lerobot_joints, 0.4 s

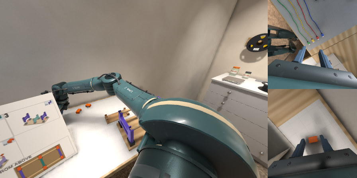R joints 92 26 -106 51 -72 55 -17, 683 -189 50, 33 26 -91, 62 -78 0, 50. L joints 134 74 -107 126 -65 103 -22, 319 301 227, 0 0 -100, 97 26 0, 45. Torso joints 313. Base. Head -60 29. Camera 75 -78 467, 44 -75 -49, -86 -50 0
{"right_j1.pos": 91.7, "right_j2.pos": 25.9, "right_j3.pos": -105.7, "right_j4.pos": 51.5, "right_j5.pos": -72.4, "right_j6.pos": 55.2, "right_j7.pos": -16.8, "right_grip.pos": 46, "left_j1.pos": 134.0, "left_j2.pos": 73.7, "left_j3.pos": -107.1, "left_j4.pos": 125.6, "left_j5.pos": -65.4, "left_j6.pos": 103.4, "left_j7.pos": -21.9, "left_grip.pos": 41, "t1.pos": 312.7, "forward.pos": 0.0, "left.pos": 0.0, "turn_left.pos": 0.0, "pan.pos": -59.8, "tilt.pos": 29.2}

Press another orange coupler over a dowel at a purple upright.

{"right_j1.pos": 89.6, "right_j2.pos": 25.1, "right_j3.pos": -108.5, "right_j4.pos": 50.5, "right_j5.pos": -70.6, "right_j6.pos": 51.5, "right_j7.pos": -17.9, "right_grip.pos": 41, "left_j1.pos": 134.1, "left_j2.pos": 73.6, "left_j3.pos": -107.0, "left_j4.pos": 125.5, "left_j5.pos": -65.3, "left_j6.pos": 103.5, "left_j7.pos": -21.9, "left_grip.pos": 41, "t1.pos": 312.0, "forward.pos": 0.0, "left.pos": 0.0, "turn_left.pos": 0.0, "pan.pos": -59.7, "tilt.pos": 29.2}
